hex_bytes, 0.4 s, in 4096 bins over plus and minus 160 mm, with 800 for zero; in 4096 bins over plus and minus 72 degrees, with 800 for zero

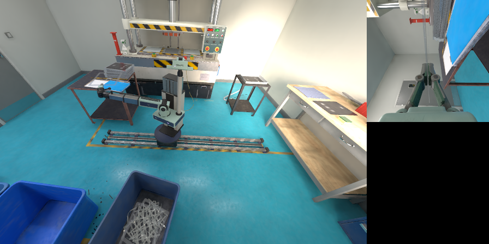R -1028 805 1500, -36 -4 93, 0 100 4, 0. Base. Camera 1744, 3 69 72, 100 -5 0

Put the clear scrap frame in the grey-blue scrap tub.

4847D036D7F966C811FFF800800800
